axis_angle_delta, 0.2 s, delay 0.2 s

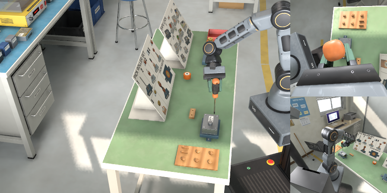R 406 -42 1047, 18 66 -73, 96 -27 0, 33. Base. Camera 1055 1266 2142, -19 -77 -61, -96 28 -5

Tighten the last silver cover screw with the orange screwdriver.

position: -2.0 -1.4 -1.3; rotation: 0.00 0.00 1.00 16.5; gripper: 2.0
base: 0.0 0.0 0.0
